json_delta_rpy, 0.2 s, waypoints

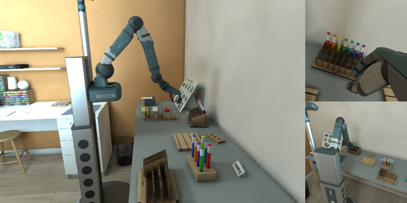R 539 19 183, 19 33 -93, 88 -47 1, 14, tips 15 32 125, 21 61 125, 4 61 125. Base. Camera 110 -1238 534, 19 95 -26, 98 -21 -2

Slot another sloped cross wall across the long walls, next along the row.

{"arm": {"position": {"x": 12.4, "y": 72.1, "z": 0.0}, "rotation": {"roll": 0.4, "pitch": -0.3, "yaw": 8.0}, "thumb": {"thumb_x": 0.1, "thumb_y": -0.2, "thumb_z": 0.0}, "index": {"index_x": 0.0, "index_y": 0.1, "index_z": 0.0}, "middle": {"middle_x": 0.0, "middle_y": -0.2, "middle_z": 0.0}}, "base": {"forward": 0.1, "left": 0.0, "turn_left": 0.0}}
